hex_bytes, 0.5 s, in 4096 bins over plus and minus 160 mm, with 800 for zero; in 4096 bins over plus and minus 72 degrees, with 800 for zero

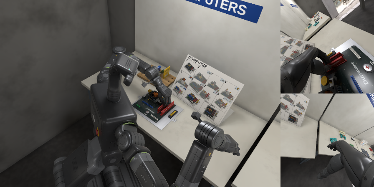R 316 776 473, 0 100 0, 93 0 37, 96, tips 15 -12 123, 21 106 124, 4 106 125, -13 107 122, -28 104 102. L 165 1052 1004, 9 99 -9, -73 12 67, 0, tips 15 -39 124, 24 -53 125, 7 -54 125, -10 -43 56, -22 -42 51. Base. Camera 1110, 0 69 72, 100 -1 0

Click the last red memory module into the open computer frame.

8008008008008008000008008008008008008008008008008008008008008008007FB812858800800800FFF800800800800800800800800800800800800800800800800800800
